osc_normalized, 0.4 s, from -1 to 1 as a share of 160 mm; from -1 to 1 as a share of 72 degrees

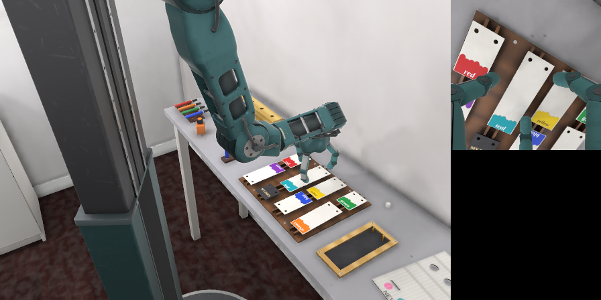R 361 274 47, 11 11 -99, 50 -86 -4, 84, tips 0 -50 153, 44 25 153, -43 25 152. Base. Camera 151 -603 752, -5 81 -58, 100 2 -5

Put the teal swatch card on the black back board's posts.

[0.035, -0.022, -0.086, -0.075, 0.075, 0.000, -0.14, 0.000, 0.000, 0.000, 0.000, 0.000, 0.000, 0.000, 0.000, 0.000, 0.000, 0.000, 0.000]
